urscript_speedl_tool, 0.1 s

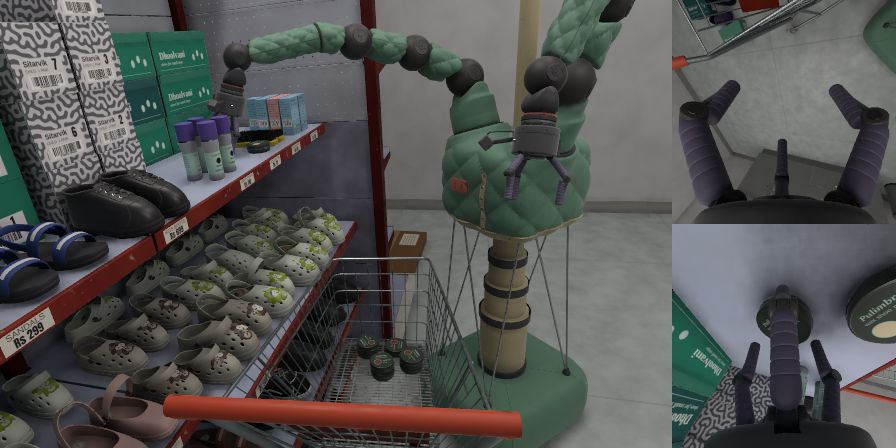R -351 252 1256, -33 94 -11, 89 34 30, 80. L 349 336 827, -20 93 -30, -5 29 96, 102. Camera 1383, -4 39 92, 100 10 0

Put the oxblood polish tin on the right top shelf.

speedl(in_tool([-0.081, 0.087, -0.153, 0.08, -0.03, -0.08]), a=5) # right
rq_move(54) # right
speedl(in_tool([0.000, 0.000, 0.000, 0.00, 0.00, 0.00]), a=5) # left
rq_move(0) # left
